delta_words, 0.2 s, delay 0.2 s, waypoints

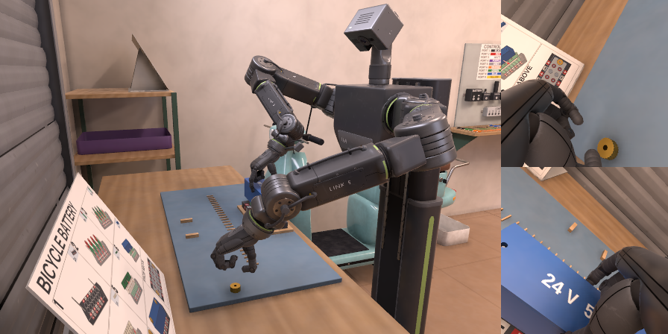R 34 348 1057, 1 100 -4, -95 0 -31, 35, tips 13 6 105, 13 70 105, 5 38 53, -9 36 47, -18 35 42. L -36 406 677, 0 100 0, 97 0 -23, 18, tips 14 -18 90, 14 -61 92, 5 -36 63, -9 -33 56, -18 -33 50. Base. Camera 461, 0 26 97, 100 1 0

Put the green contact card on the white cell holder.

R down 8 tipaway 0 close 15t501519498i502481498m500500500r500500500l500500500 L right 1 up 1 tipaway 0 open 1t500500500i500500500m500500499r500500500l499500500 B500500500
